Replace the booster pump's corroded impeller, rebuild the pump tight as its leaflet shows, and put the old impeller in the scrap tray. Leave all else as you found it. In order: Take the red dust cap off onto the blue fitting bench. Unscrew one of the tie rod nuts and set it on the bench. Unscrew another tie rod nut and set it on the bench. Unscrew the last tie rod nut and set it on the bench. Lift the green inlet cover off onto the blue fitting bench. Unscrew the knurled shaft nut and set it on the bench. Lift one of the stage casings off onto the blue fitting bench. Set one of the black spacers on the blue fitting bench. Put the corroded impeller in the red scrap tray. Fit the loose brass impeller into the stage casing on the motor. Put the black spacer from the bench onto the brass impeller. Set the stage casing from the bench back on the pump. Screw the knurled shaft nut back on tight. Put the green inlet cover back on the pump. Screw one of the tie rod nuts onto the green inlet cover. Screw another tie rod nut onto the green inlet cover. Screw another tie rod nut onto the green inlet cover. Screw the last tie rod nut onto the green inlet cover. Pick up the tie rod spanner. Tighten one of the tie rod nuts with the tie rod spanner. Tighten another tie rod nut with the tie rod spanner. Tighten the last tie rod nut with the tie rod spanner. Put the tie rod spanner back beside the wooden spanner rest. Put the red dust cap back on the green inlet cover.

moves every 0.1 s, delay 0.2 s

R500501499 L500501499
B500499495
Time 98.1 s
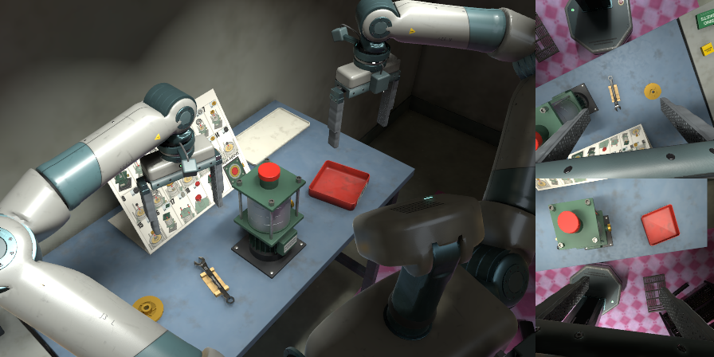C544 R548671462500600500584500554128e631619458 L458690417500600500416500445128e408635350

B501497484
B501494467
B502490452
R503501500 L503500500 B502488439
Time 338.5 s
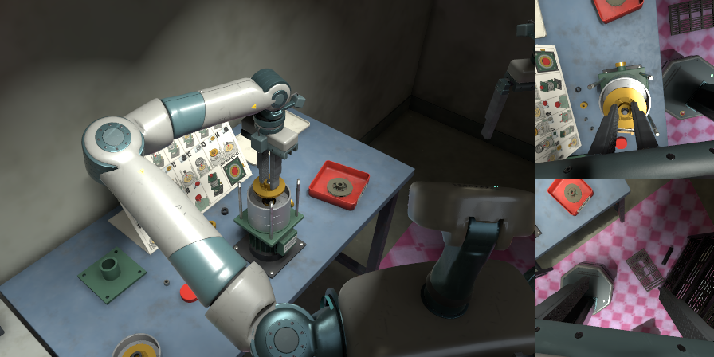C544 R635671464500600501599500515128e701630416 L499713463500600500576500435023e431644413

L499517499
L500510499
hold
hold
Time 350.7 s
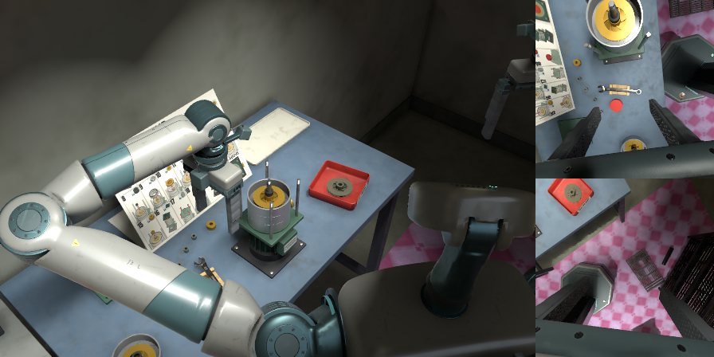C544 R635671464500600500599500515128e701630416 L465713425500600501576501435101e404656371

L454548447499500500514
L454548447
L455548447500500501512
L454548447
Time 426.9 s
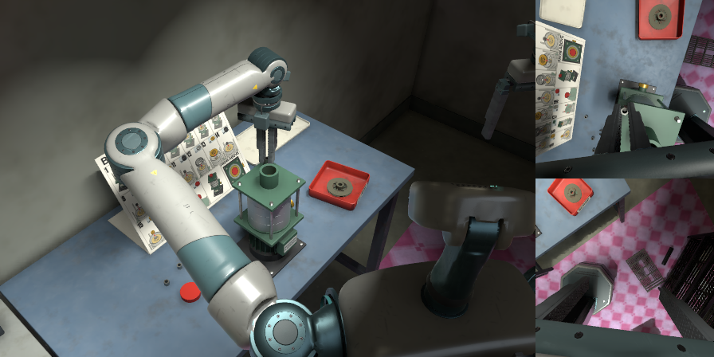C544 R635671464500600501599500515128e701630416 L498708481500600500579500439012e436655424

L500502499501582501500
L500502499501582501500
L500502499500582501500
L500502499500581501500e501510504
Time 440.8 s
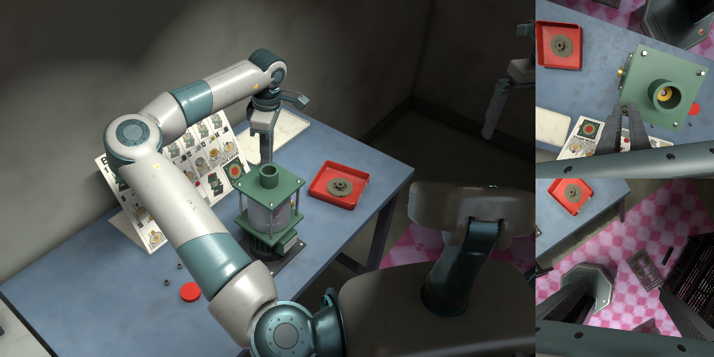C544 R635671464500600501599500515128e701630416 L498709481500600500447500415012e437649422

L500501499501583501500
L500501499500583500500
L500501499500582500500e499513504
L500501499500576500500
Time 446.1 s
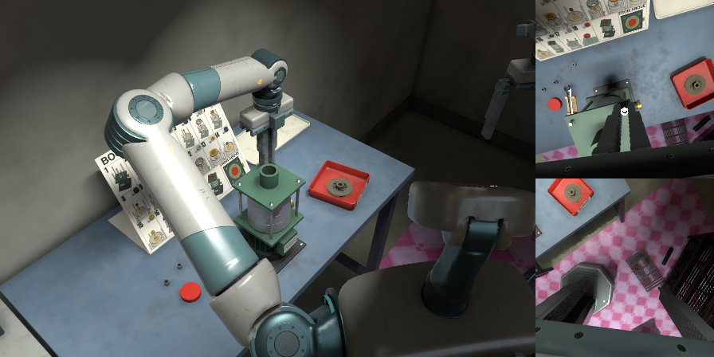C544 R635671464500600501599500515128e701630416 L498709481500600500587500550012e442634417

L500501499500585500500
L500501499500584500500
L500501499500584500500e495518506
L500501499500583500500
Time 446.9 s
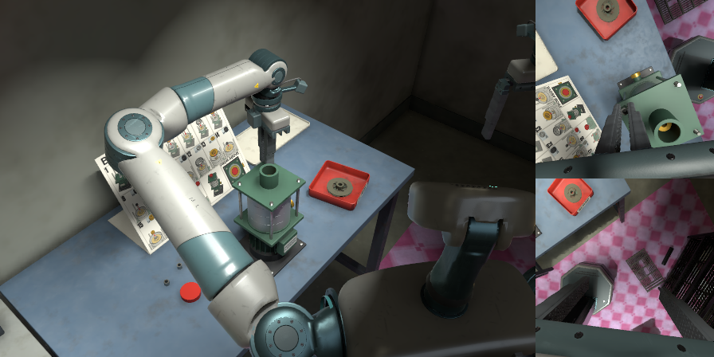C544 R635671464500600501599500515128e701630416 L498709481500600500523500403012e438646421

L500501499500582501500e498514505
L500501499501583500500
L500501499501583500500
L500501499501583500500e498513504
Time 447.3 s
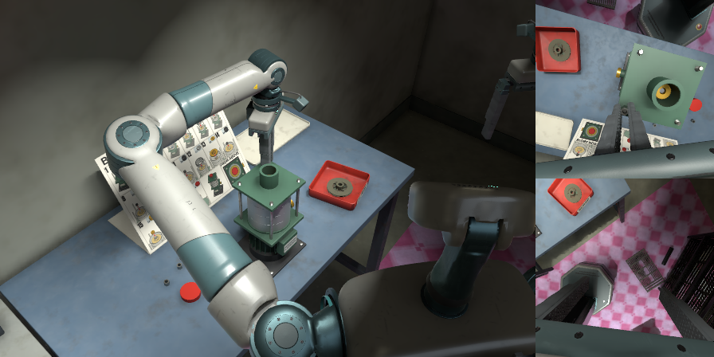C544 R635671464500600501599500515128e701630416 L498709481500600500451500413012e437650422

L500501499500582501500
L500501499500582501500
L500501499501581501500
L500501499500574500500e500511504
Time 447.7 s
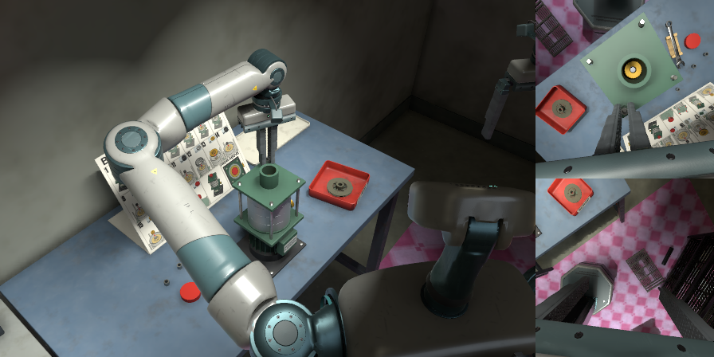C544 R635671464500600501599500515128e701630416 L498709481500600500400500490012e436654423

L500501499501564500500
L500501499500543500500
L500501499501525500500
hold
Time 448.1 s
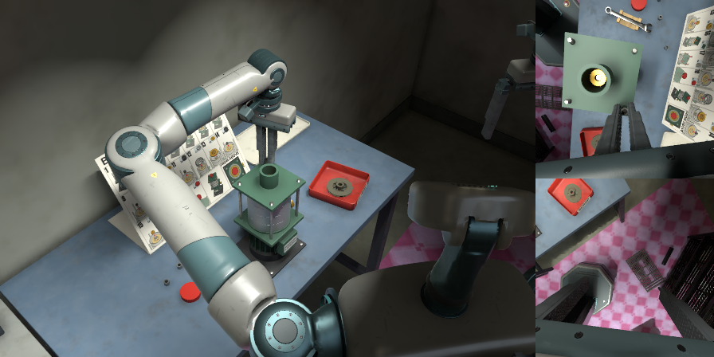C544 R635671464500600501599500515128e701630416 L498709481500600500415500553012e436657424

hold
hold
hold
L500501499500500500510
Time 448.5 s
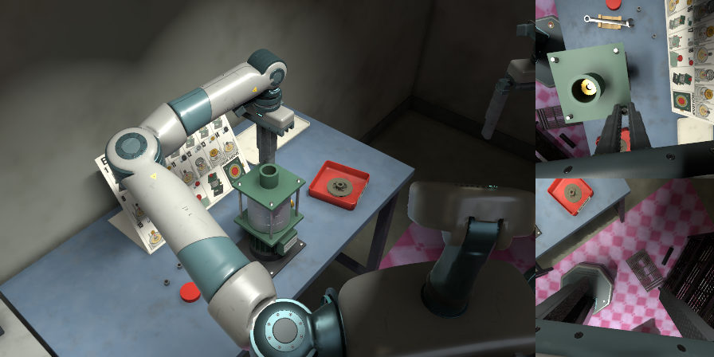C544 R635671464500600501599500515128e701630416 L498709481500600500424500564012e436658424

L500501499500500500509
hold
hold
L500500499500494500500e501492498
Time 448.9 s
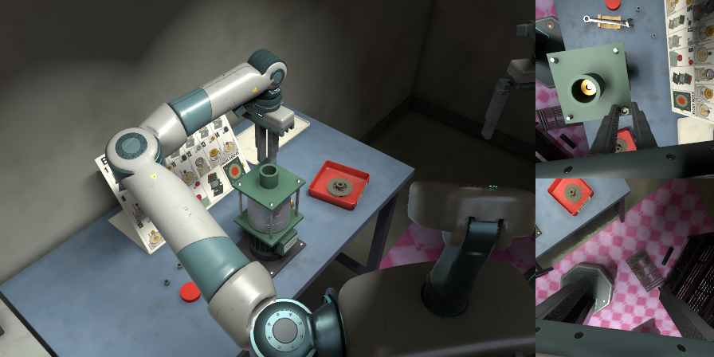C544 R635671464500600501599500515128e701630416 L498710481500600500424500565021e436658425

L500500499500474500500e502482495
L500500499500451500500
L500500499500432500500e502478493
L500500499500423500500
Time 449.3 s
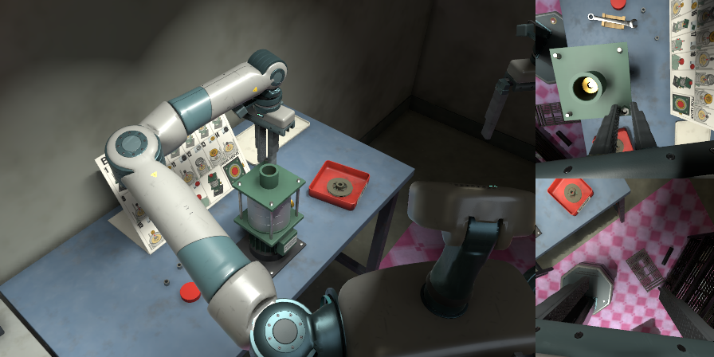C544 R635671464500600501599500515128e701630416 L498710481500600500413500549021e436654424

L500500499500419499500
L500500499501418499500e502485495
L500500499501418499500
L499500499500418500500e504483495
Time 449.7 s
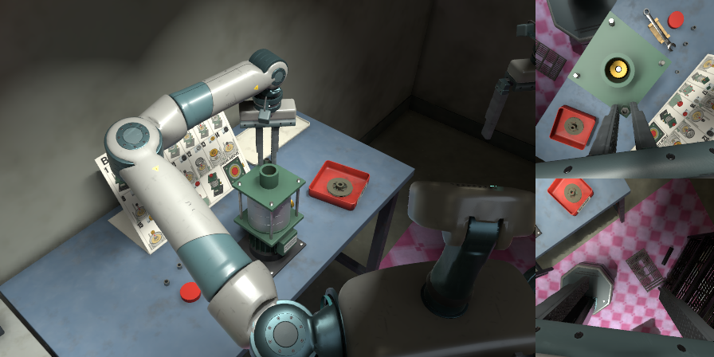C544 R635671464500600501599500515128e701630416 L498710481500600500408500460021e437650422

L499500499500420499500
L500500499500423499500
L500501499500424499500
L500501499500423500500
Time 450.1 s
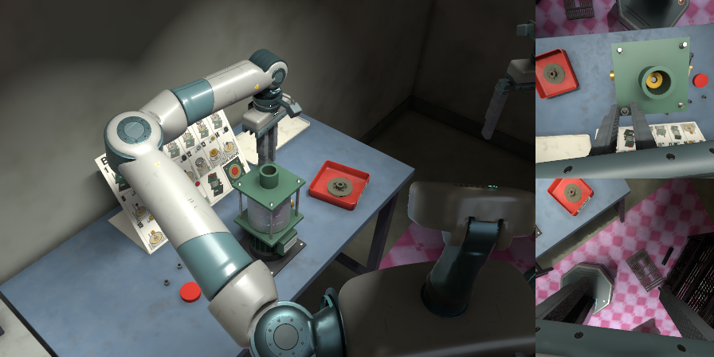C544 R635671464500600501599500515128e701630416 L498709481500600500458500409021e438645421

L500501499500421500500
L500500499500419500500
L499500499500418499500
L500500499501416499500e506482494
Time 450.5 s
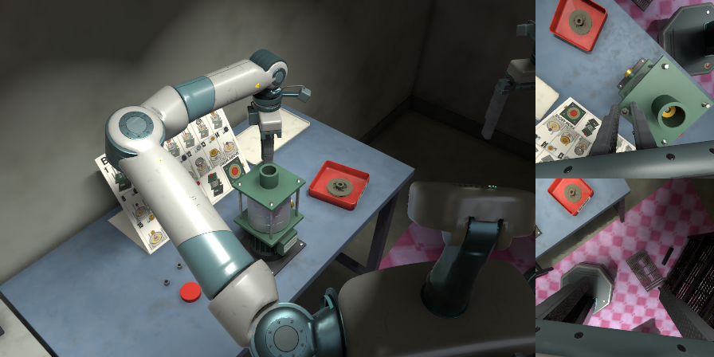C544 R635671464500600501599500515128e701630416 L498709481500600500546500411021e439641420

L500500499501415499500
L500500499500414500500e510477493
L500500498500414500500
L499500499500414500500
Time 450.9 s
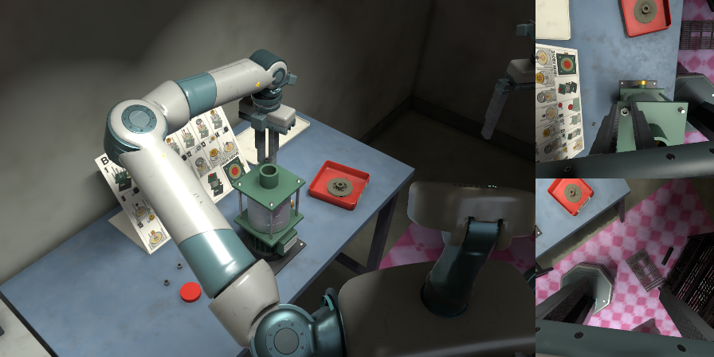C544 R635671464500600501599500515128e701630416 L498709481500600500595500468021e441636418

L499500499500414500500e513476493
L500500499500414500500
L500501499500415499500
L500500499501422500500e507488497
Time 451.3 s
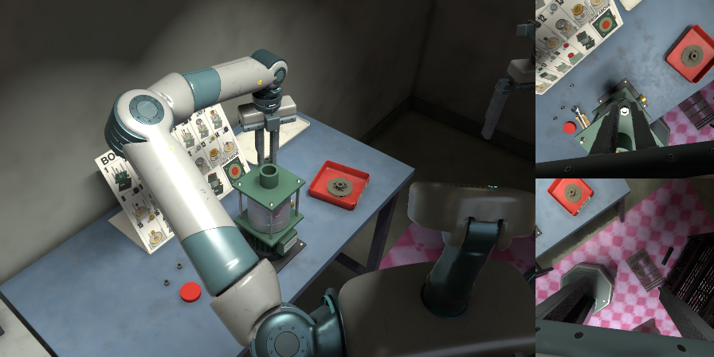C544 R635671464500600501599500515128e701630416 L498709481500600500577500563021e445629416

L499500499500434500479e501497499
L499501499500456500500
hold
L500501499500490500500
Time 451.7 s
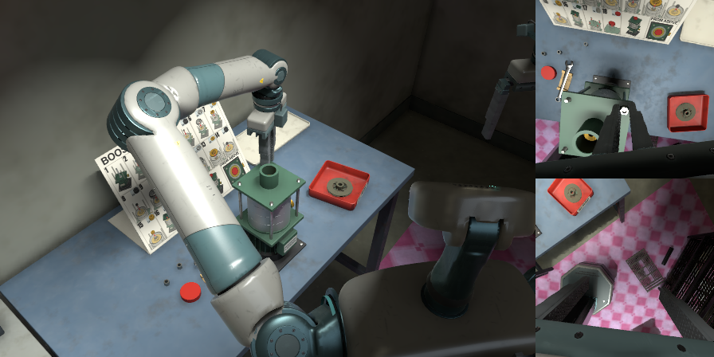C544 R635671464500600501599500515128e701630416 L498709481500600500526500596013e446626415

L500501499500502500500
L500501499500526500500
L500501499500551500500
L500501499500571500500
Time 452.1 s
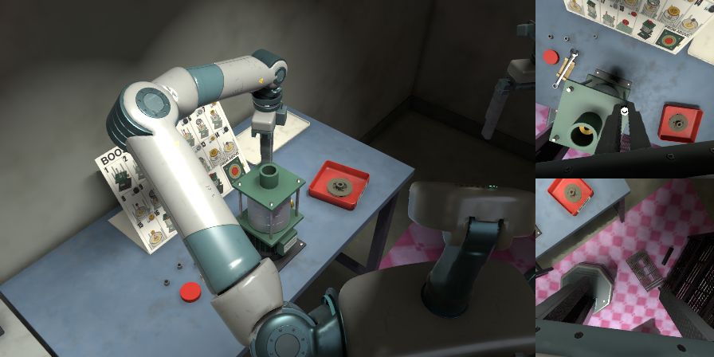C544 R635671464500600501599500515128e701630416 L498709481500600500529500596012e446627415

L500501499500581500500e488523507
L500501499500585500500
L500501499500586500500
L500501499500586500500e491521506
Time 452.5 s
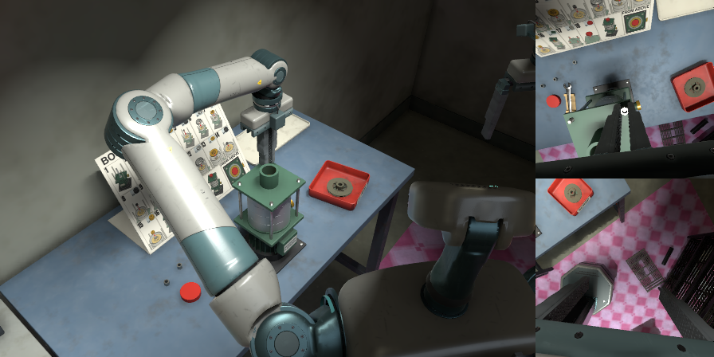C544 R635671464500600501599500515128e701630416 L498709481500600500590500544012e442633417

L500501499500586500500
L500501499500585500500
L500501499500584500500e493519505
L500501499500583500500
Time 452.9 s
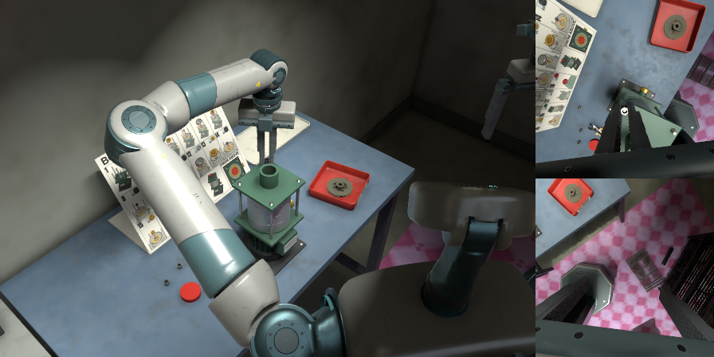C544 R635671464500600501599500515128e701630416 L498709481500600500591500458012e439640419

L500501499500583500500
L500501499500583500500e496516505
L500501499500583500500
L500501499500582500500
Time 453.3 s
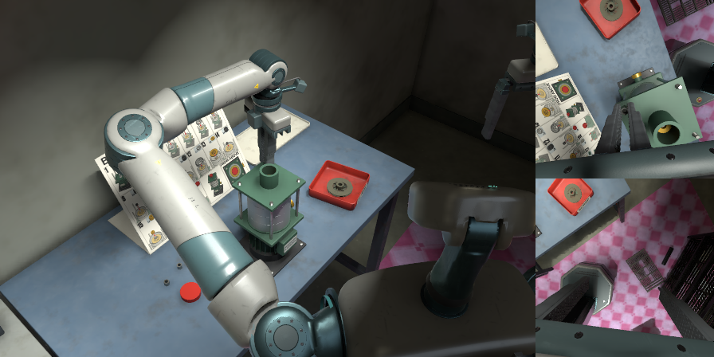C544 R635671464500600501599500515128e701630416 L498709481500600500537500407012e438645421

L500501499500582500500e497516505
L500501499500582500500
L500501499500582500500
L500501499501582500500e498513504
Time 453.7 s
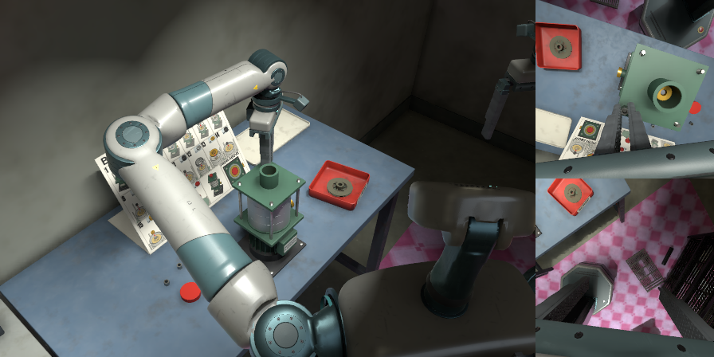C544 R635671464500600501599500515128e701630416 L498710481500600500455500411012e437650422

L500501499501583501500
L500501499501575501500
L500501499501560501500
L500501499500541500500
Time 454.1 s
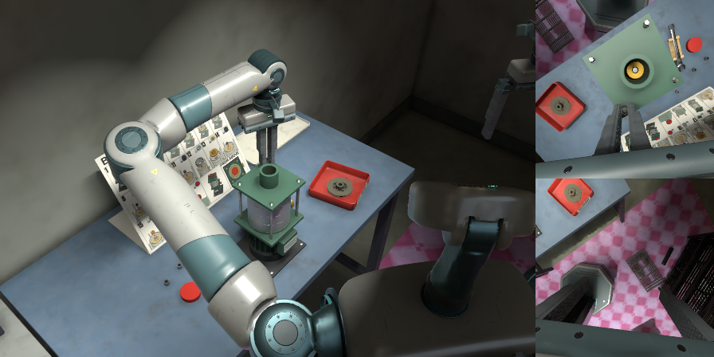C544 R635671464500600501599500515128e701630416 L498710481500600500401500483012e436654423

hold
L500501499500511500500
hold
hold
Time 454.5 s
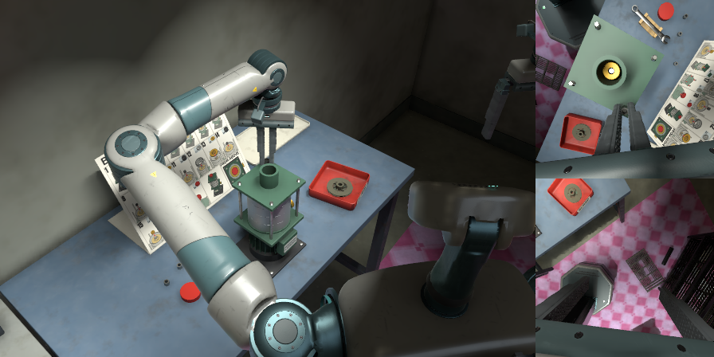C544 R635671464500600501599500515128e701630416 L498710481500600500400500509012e436656424

hold
hold
L500501499500500500512
hold
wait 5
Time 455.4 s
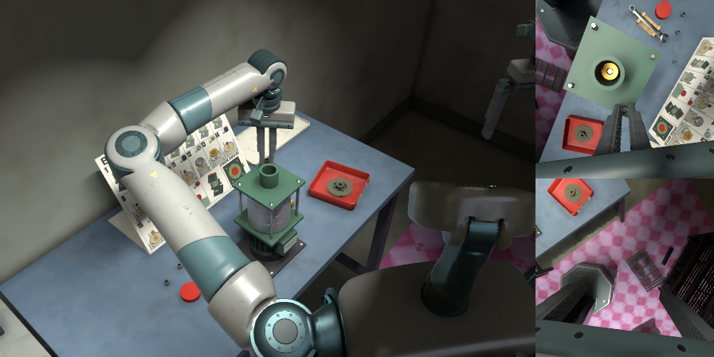C544 R635671464500600501599500515128e701630416 L498710481500600500401500510012e436656424

hold
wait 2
L499489499500497500500
L496478498500493500500e502485496
L482470496500482500500
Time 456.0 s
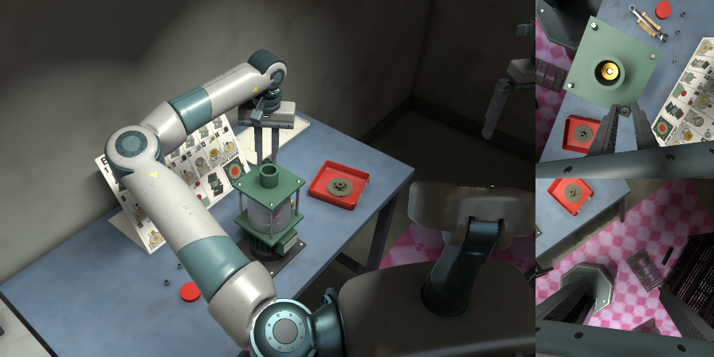C544 R635671464500600501599500515128e701630416 L497709481500600500400500509024e436656424

L465471492500472500500
L445481488500464500500
L432495483500460500500
L429512476500458500500e457509454
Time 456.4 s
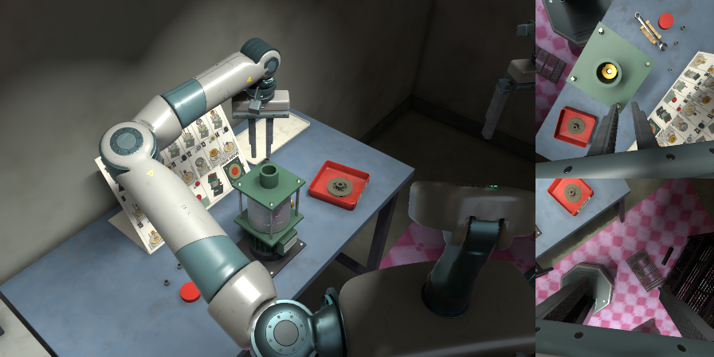C544 R635671464500600501599500515128e701630416 L490701480500600500401500487024e433652419

L432527469500458500500
L440539464500458500500
L447548460500458500500
L453554457500458500500
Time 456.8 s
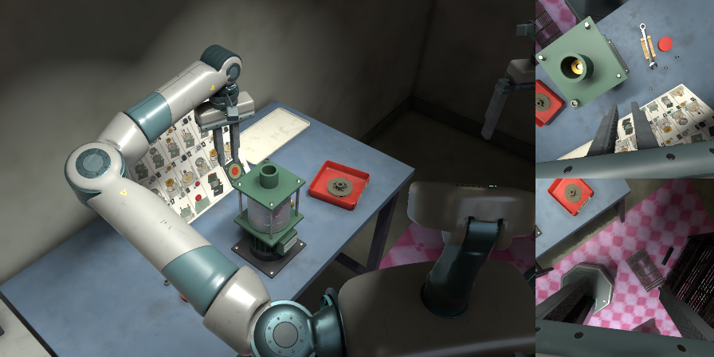C544 R635671464500600501599500515128e701630416 L467708471500600501419501441024e420656405

L457558456500458500500
L460560455500458500500e469530447
L462560455500458500500e473528447
L462560454500458499500
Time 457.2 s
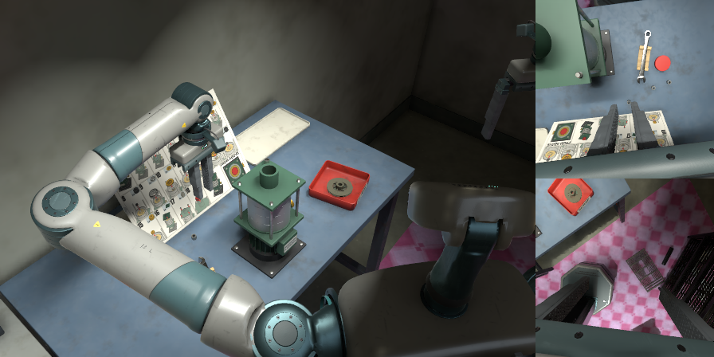C544 R635671464500600501599500515128e701630416 L456723460500600501447501415024e408665389

L462560454500458499500
L462560454500458499500
L463561455499458499500
L465561458499458500500
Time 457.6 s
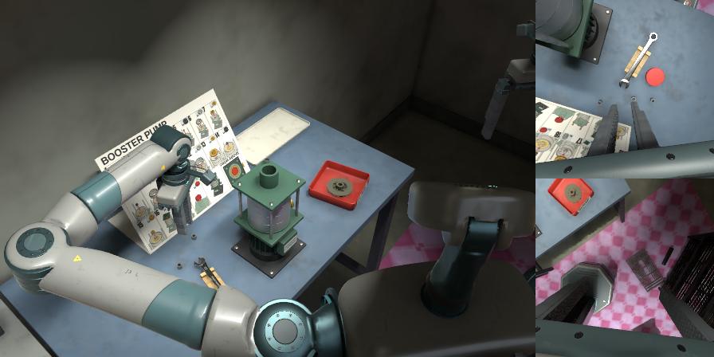C544 R635671464500600501599500515128e701630416 L443743444500600501494501400024e401674372

L469561463500459500500
L478557473500461500500
L486549483500466500500
L494534491500476500500
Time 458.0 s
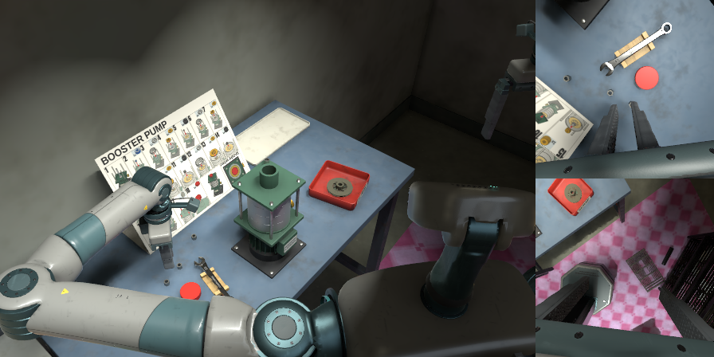C544 R635671464500600501599500515128e701630416 L434759435500600500531500405024e398682358

hold
hold
hold
hold
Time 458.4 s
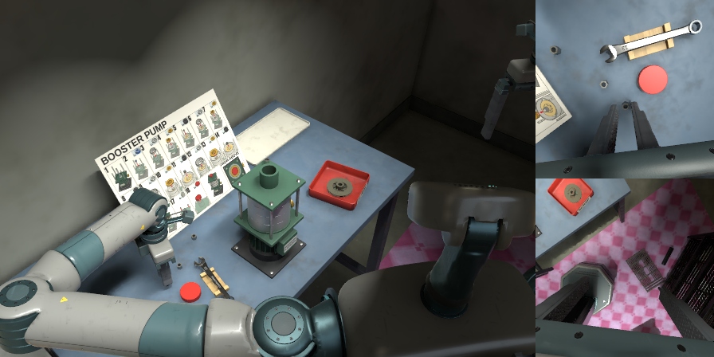C544 R635671464500600501599500515128e701630416 L433767433500600500550500413024e398684357

hold
L501507499500501500500
L501513498500502500500
L501515498
L501513499
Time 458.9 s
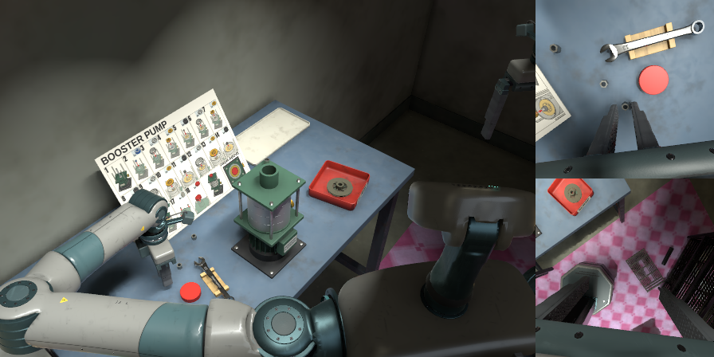C544 R635671464500600501599500515128e701630416 L433769432500600500549500413024e398684357

L501508500
L500505499
L500503499
hold
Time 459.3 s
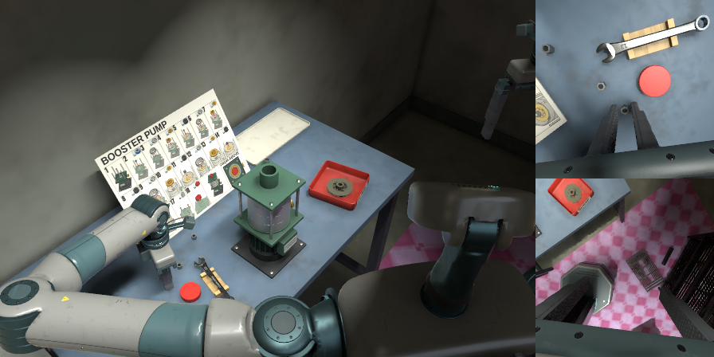C544 R635671464500600501599500515128e701630416 L433772432500600500549500413024e398685357

hold
L500501499500500500476
hold
hold
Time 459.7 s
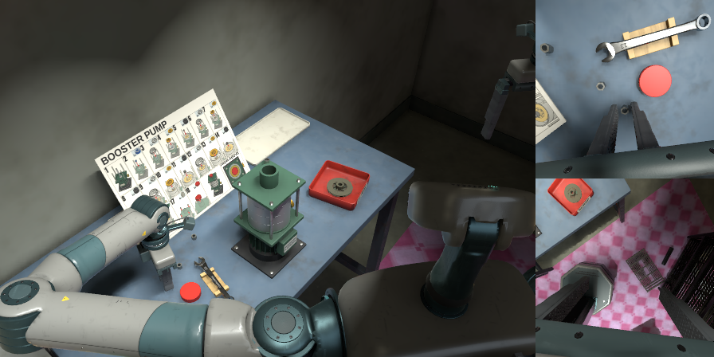C544 R635671464500600501599500515128e701630416 L433772432500600500549500413012e398685357

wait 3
L502486500500490500500
L505471500500479500500
Re500500500 L516451502501465500500e500486503
L527439504500456500500
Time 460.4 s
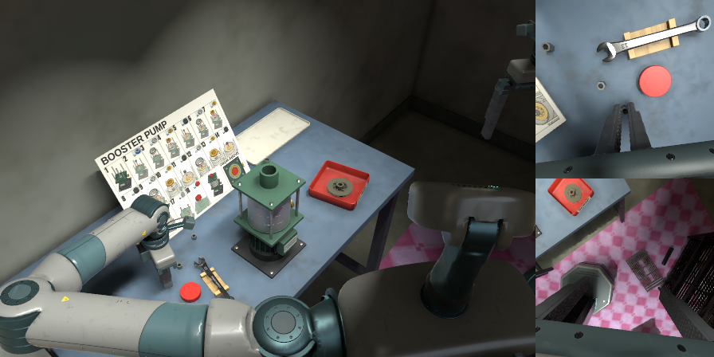C544 R635671464500600501599500515128e701630416 L433768433500600500558500419012e398685357

L538433506500450500500
L544431507500447500500
L548431507500445499500
L549430506500445499500e510469537
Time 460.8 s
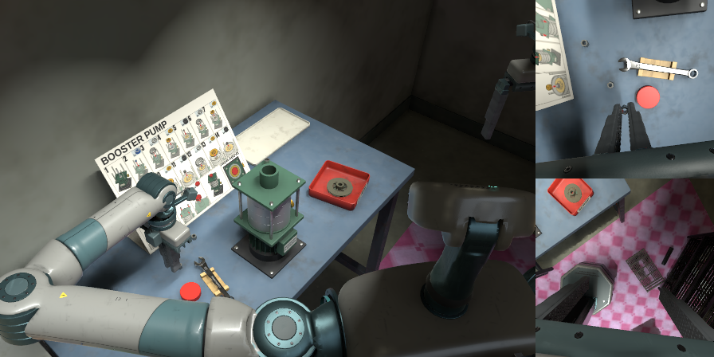C544 R635671464500600501599500515128e701630416 L442750434500600501587501451012e399679361

L549430506499445499500e512464539
L549430507499445499500e516460542
L549431507499445499500e519457542
L550431507499445499500e523452541
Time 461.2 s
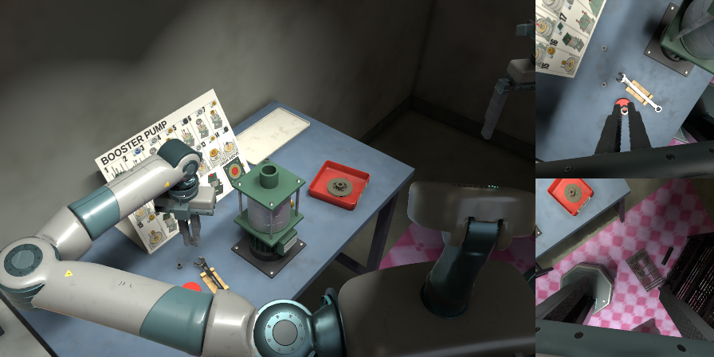C544 R635671464500600501599500515128e701630416 L459727437500600501599500513012e402670372

L551431507500445500500
L553434507500445500500
L558442508500445500500
L564453510500445499500e541445540
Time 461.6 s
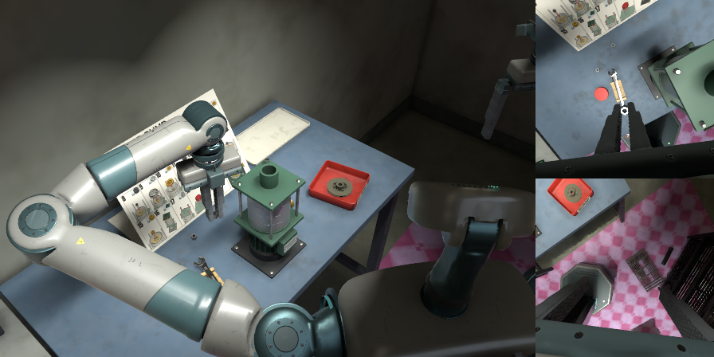C544 R635671464500600501599500515128e701630416 L474706440500600501576500565012e409655384

L570473511500445499500e545449541
L570492511500445499500
L555513508500448499500
L536526505500454499500
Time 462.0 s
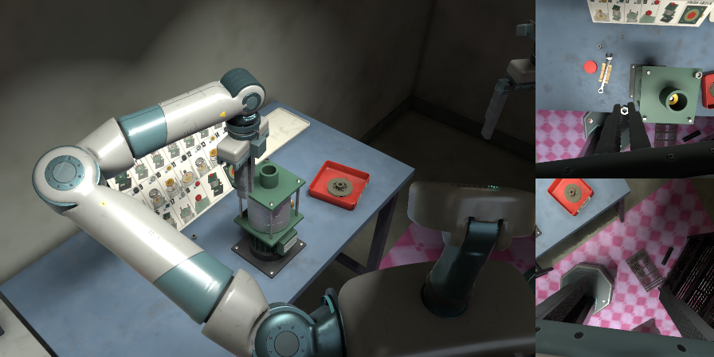C544 R635671464500600501599500515128e701630416 L494697444499600500529500596012e422639397

L517525502500468499500
L507518500501481499500
L502508499
hold
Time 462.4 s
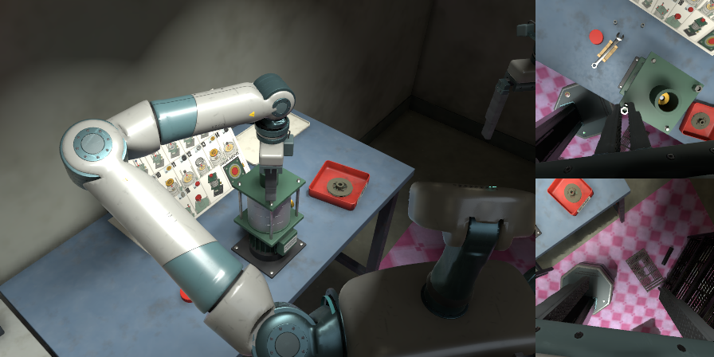C544 R635671464500600501599500515128e701630416 L501704445500600500496500600012e427636403

hold
hold
L499506500
L499510501
L500513501
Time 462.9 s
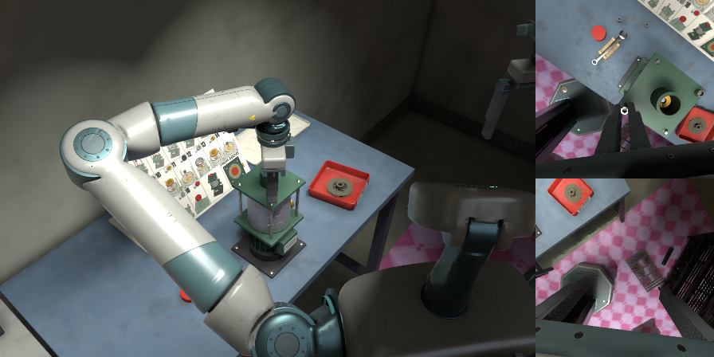C544 R635671464500600501599500515128e701630416 L501704445500600501494499600012e427636402

L500512501
L500510499
L500507499
hold
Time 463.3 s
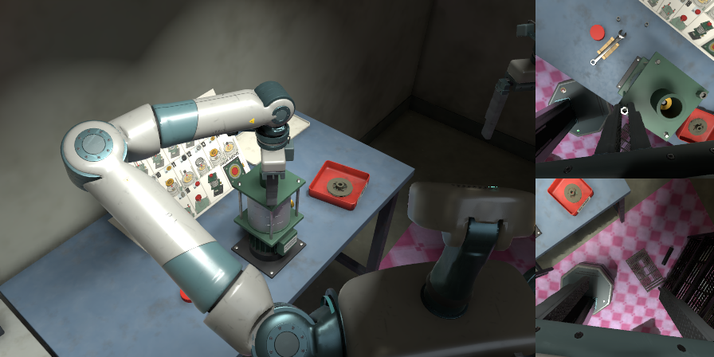C544 R635671464500600501599500515128e701630416 L501707445500600501494499600012e427638404

hold
hold
L499503500500524500500
L499503500500548500500e497512505
L499503500500569500500
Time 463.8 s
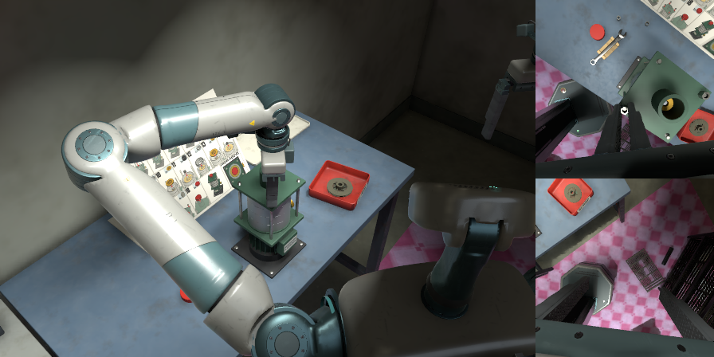C544 R635671464500600501599500515128e701630416 L501708445500600501495499600012e427638404

L499503500500579500500
L500503500500582500500e496519509
L500503500500584500500
L500503500501584501500
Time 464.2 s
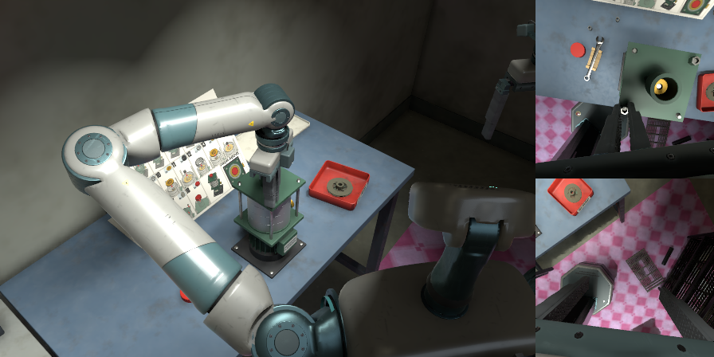C544 R635671464500600501599500515128e701630416 L501708445500600500566500576012e425644406

L500503500501584500500
L500503500501584500500e498519508
L500503500500584500500
L500503500500584500500
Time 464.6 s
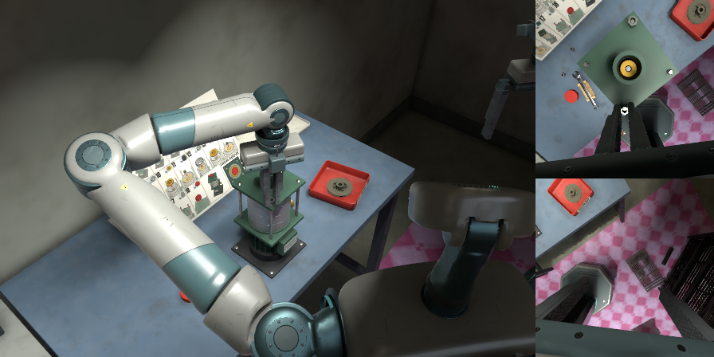C544 R635671464500600501599500515128e701630416 L501708445500600500599500510012e424650409

L500503500500584501500e499518508
L500503500501584501500
L500502500501585500500
L500502500500585500500e501517508
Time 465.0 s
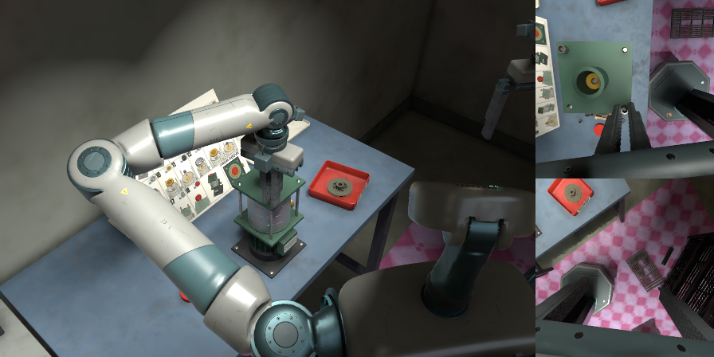C544 R635671464500600501599500515128e701630416 L500708445500600500572500431012e424655411

L500502500500585500500
L501502500500584500500
L501502500501584500500
L501502500500584501500e503518510
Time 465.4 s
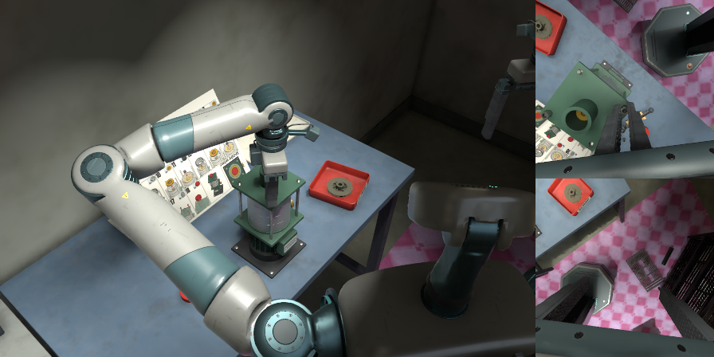C544 R635671464500600501599500515128e701630416 L500708445500600500493500400012e424660413

L500502500501584501500
L500502499501584501500
L500502499500584500500e503519508
L500502499500584501500
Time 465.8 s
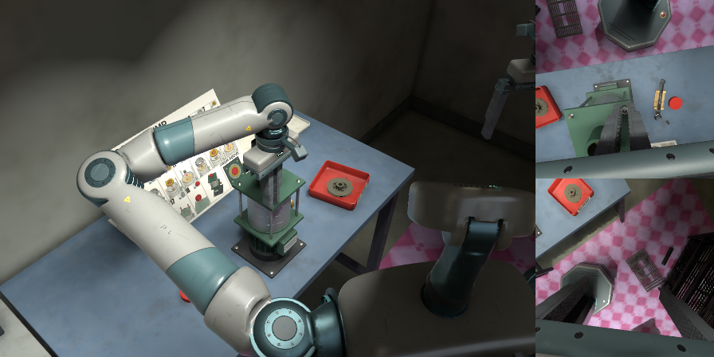C544 R635671464500600501599500515128e701630416 L501708445500600500414500449012e425666416

L500502499500585501500e504516508
L500502499500585501500
L500502499500582501500
L500501499500566501500e502507504
